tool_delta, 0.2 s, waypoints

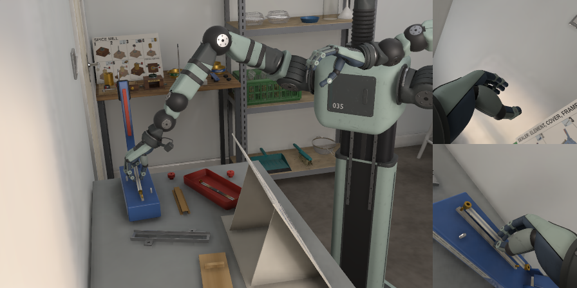R -273 664 1399, -3 100 3, -97 -2 -24, 8, tips 13 29 105, 20 50 105, 6 50 105, -9 37 47. L 235 302 1189, -73 64 -24, 60 77 20, 49, tips 12 -8 104, 17 -70 105, 4 -70 105, -11 -71 102. Base. Camera 755, -1 37 93, 100 4 0

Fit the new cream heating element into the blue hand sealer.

R501500503499499498492t501509497i499496498m500496498r500500500 L500500500500500500501t500500500i500500500m500500500r500500500 B500500500
